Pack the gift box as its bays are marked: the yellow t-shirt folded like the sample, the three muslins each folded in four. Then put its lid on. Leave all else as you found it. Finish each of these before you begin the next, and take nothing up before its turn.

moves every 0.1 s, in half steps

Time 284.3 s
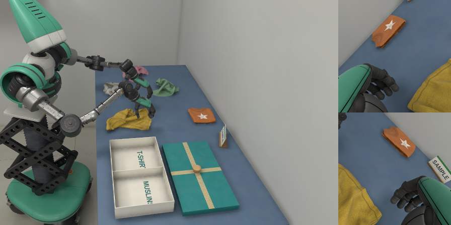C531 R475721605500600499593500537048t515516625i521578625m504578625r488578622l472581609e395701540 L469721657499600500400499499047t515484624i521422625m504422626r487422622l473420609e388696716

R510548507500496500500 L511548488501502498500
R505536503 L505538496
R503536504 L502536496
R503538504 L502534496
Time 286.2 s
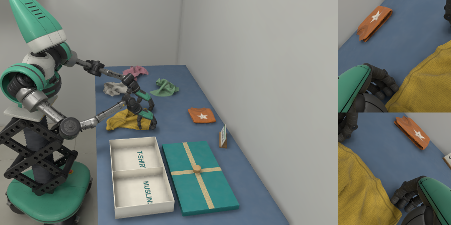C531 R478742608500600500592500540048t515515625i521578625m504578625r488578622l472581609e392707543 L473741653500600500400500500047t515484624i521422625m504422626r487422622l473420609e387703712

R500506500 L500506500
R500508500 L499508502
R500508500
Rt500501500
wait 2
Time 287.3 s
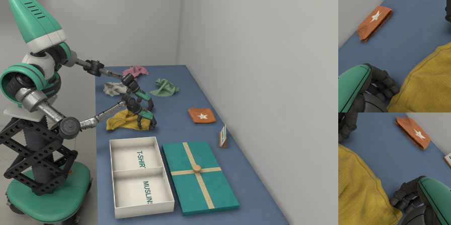C531 R477742608500600500592500540042t514518624i521575626m504574625r488574622l472574609e392707543 L473741653500600500400500500041t515482624i521427625m504426625r487426622l472424609e387703712

Ri500494500m500495500r500494500l500494500 Lm500505500r500506500l500505500
Rt501505500i500495500m500495500r500494500l500495500 Lt500495500i500505500m500505500r500506500l500505500
Rt500505500i500494500m500495500r500494500l500495500 Lt500495500i500505500m500505500r500506500l500505500
Rt500505500i500494500m500495500r500494500l500495500 L502508501t500495500i500505500m500505500r500506500l500505500
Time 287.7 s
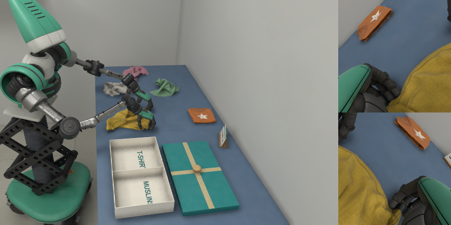C531 R477742608500600500592500540032t515520625i521568626m504567625r488566622l472567609e392707543 L473741653500600500400500500031t515479625i521433625m504433625r487434622l472431609e387703712

Rt500506500i500494500m500495500r500494500l500495500 Lt500494500i500505500m500505500r500506500l500505500
R501510498t500506500i500494500m500495500r500494500l500496500 Lt500494500i500505500m500505500r500506500l500505500
Rt501507500i500494500m500495500r500494500l500496500 Lt501493500i500505500m500505500r500506500l500505500
Rt501507500i500494500m500495500r500494500l500496500 L502508501t501493500i500505500m500505500r500506500l500505500
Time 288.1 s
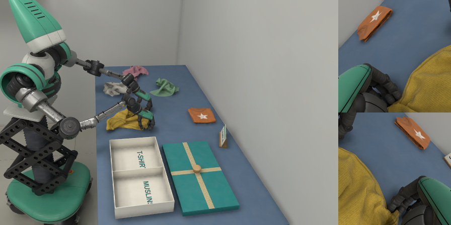C531 R477742608500600500592500540021t514525625i521560626m504561625r488558622l472561609e392707543 L473741653500600500400500500021t514475625i521439625m504439626r487442622l472437609e387703712

Rt501507500i500493500m500495500r500494500l500496500 Lt501493500i500505500m500505500r500506500l500505500
R503508499t500508500i500493500m500495500r500494500l501496500 Lt500493500i500505500m500505500r500506500l500505500
Rt500508500i500493500m500495500r500494499l501496500 Lt500493500i500506500m500506500r500506500l500505500
Rt500508500i500493499m500495500r500494499l500496500 Lt500492500i500506500m500506500r500506499l501505500
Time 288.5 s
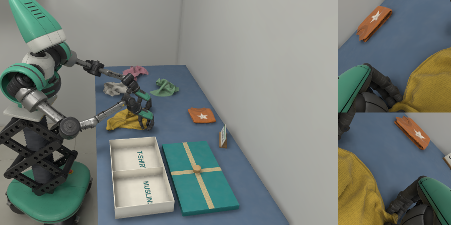C531 R477742608500600500592500540007t515532625i521553626m504555626r488551622l473556609e392707543 L473741653500600500400500500010t514469625i521444626m504445626r487449622l472444609e387703712

Rt500508499i500494498m500494500l500496500 Lt501491499i500506499m500506499l501505500
R500510500t500509499m500494499r500498500l500496500 Lt501491499i500507498m500506499l500505500
Rt501506498i500497499m500496499l500495500 L501508503t502486496i500507498m500504498l500504500
Rt503522492i498489496m500496497 Lt504470488i499515494m500508496l500503500
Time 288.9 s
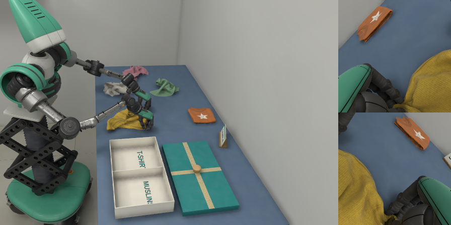C531 R477742608500600500592500540000t514535626i522551626m504550626r488547621l472551609e392707543 L473741653500600500400500500002t515466626i521448626m504449626r487453621l472450609e387703712

Rt505536483i497480491m501491495 Lt506457477i497523489m501512493
Rt507544475i497475487m501489493 L502508501t506456475i496524488
R501508498t507543476m501489494 Lm502512493
Lt506458476
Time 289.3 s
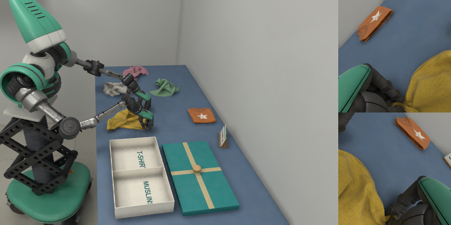C531 R477742608500600500592500540000t514537625i521550626m507550625r488547621l472549609e392707543 L473741653500600500400500500000t514462624i522448626m503450625r487453621l472451609e387703712

hold
L501508503i497525487
hold
R500510500
hold
hold
L502510501
hold
hold
L501508503
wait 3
R503488499500502500500 L497488505500498500500
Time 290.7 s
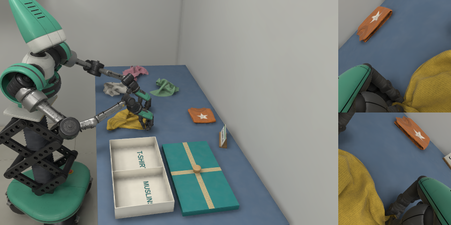C531 R477742608500600500592500540000t514537625i521550626m508550626r488547621l472549609e392707543 L473741653500600500400500500000t514462624i521448626m502450625r487453621l472451609e387703712

R504466500500504500500 L494468508500496500500
R507448504500504500500 L493450510500496500500
R503442504500504500500 L491444509502496501500
R504442502500504500500 L489444508502494501500
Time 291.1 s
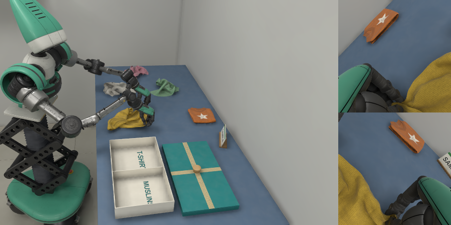C531 R478734608500600500593500538000t514538625i521550626m508550626r488547621l472549609e394704543 L471733655500600500400500498000t514462624i521448626m502450625r487453621l472451609e387701714

R504444502500504500500 L490446506499494502500
R505446503500506500500 L492446507499496502500
R503444504 L492444507500496500500
R497430501501502498500 L492430502501498498500
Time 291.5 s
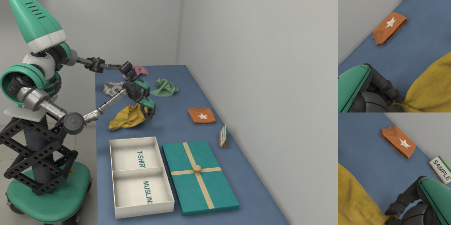C531 R479723608500600500594500534000t514538625i521550626m508550626r488547621l472549609e397700545 L469722656500600500400500494000t514462624i521448626m502450625r487453621l472451609e388698715

R492416498502500496500 L491416500502498496500
R490408497501500494500 L490408497501500494500e520466501
R490406497501500494500 L490408497501500494500e520464501
R489408499501500494500 L490408497501500494500
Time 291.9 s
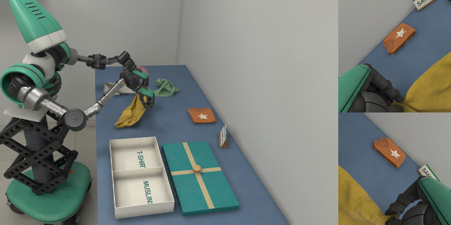C531 R478707608503600501594497534000t514538625i521550626m508550626r488547621l472549609e400695544 L468706656503600501400503493000t514462624i521448626m502450625r487453621l472451609e392692715

R489408499 L490406497501500494500
R488408498501500494500e516456500 L490408497
R490406497501500494500 L492408498502500496500
R495406497501500494500 L496406500503500495500
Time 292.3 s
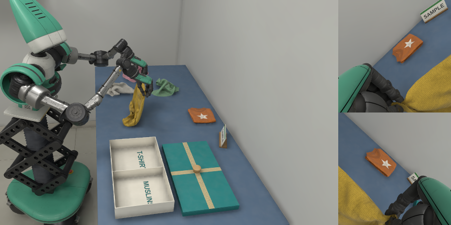C531 R476686608508600501594492534000t514537625i521550626m508550626r488547621l472549609e403686544 L466685656507600501400507493000t514462624i521448626m502450625r487453621l472451609e396685712

R502408501503500495500 L500406500501500494500
R504408502503500495500 L505408503501500494500
R504408502501500494500 L506408501501500494500
R504406500501500494500 L504408500501500494500e517442484
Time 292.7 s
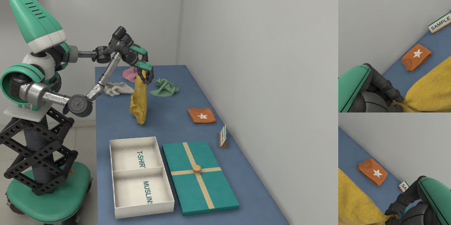C531 R477667608512599503593488534000t514538625i521550626m508550626r488547621l472549609e406676548 L467667656512599502401512493000t514462624i521448626m502450625r487453621l472451609e401676709

R504406502501500494500 L504406500501500494500e511428492
R504406502501500494500e504424505 L504408502501500494500e507424495
R504414502501500494500e501426503 L504414502501500494500e502426496
R503444499 L502444501e498450499
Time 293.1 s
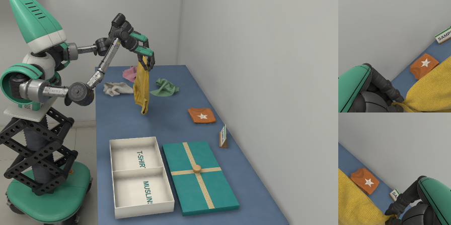C531 R478649608516599503593484534000t514538625i521550626m508550626r488547621l472549609e408662550 L468648656515599503401516494000t514462624i521448626m502450625r487453621l472451609e403661707

R500476500
L502500501
hold
hold
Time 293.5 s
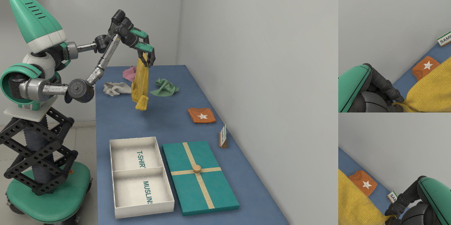C531 R478646608516599503593483534000t514538625i521550626m508550626r488547621l472549609e408660550 L468645656516599503402516494000t514462624i521447626m502450625r487453621l472451609e402658707

hold
hold
hold
hold
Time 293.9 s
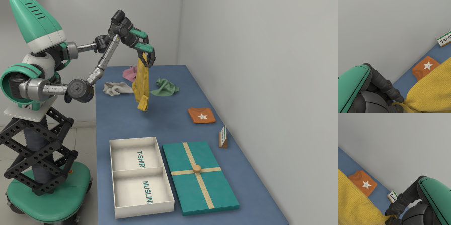C531 R478646608517599503593483534000t514538625i521550626m508550626r488547621l472549609e408660550 L468645656516599503402516494000t514462624i521447626m502450625r487453621l472451609e402658707

hold
hold
hold
hold
